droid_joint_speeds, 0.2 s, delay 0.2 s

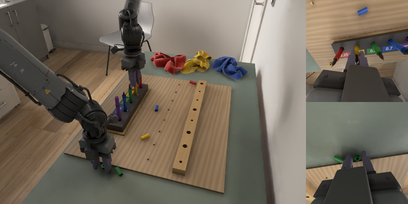R joints -35 35 -22 86 -16 -38 139, 87 -336 818, 1 0 -100, -100 0 -1, 31. L joints -11 25 -78 100 20 -72 39, 61 41 907, 0 1 -100, -35 -94 -1, 14. Torso joints 726. Base. Camera 397 -755 1426, -25 77 -59, 95 30 -1

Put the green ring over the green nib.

[0.00, 0.00, 0.00, 0.01, -0.01, 0.00, 0.00, 1.00, 0.40, 0.07, -0.27, 0.02, -0.97, 0.00, -0.92, 1.00, -0.002, 0.000, 0.000, 0.00]
